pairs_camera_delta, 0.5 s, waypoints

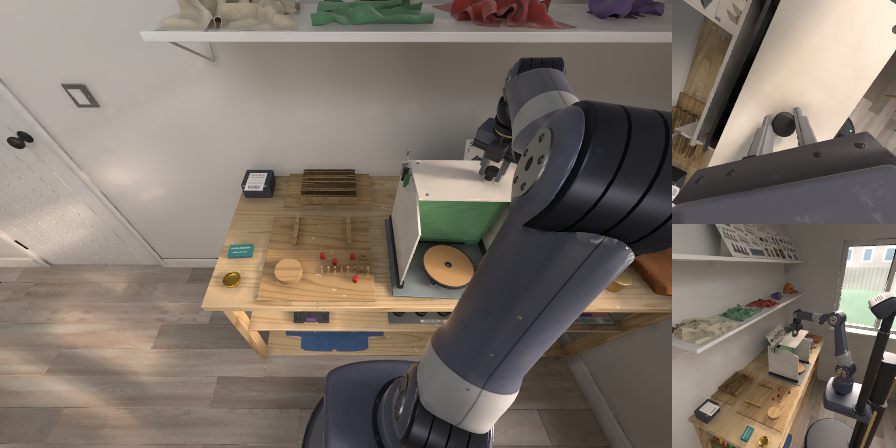R 373 -123 620, 20 51 84, 68 55 -49, 29. Base. Head 0 49. Camera 786, 0 -66 -75

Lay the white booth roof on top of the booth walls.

position x=+0 y=+7 z=+8 rotation rx=+0.0 ry=+0.0 rz=-0.1 grip=-29 | base forward=+0 left=+0 turn_left=+0.0
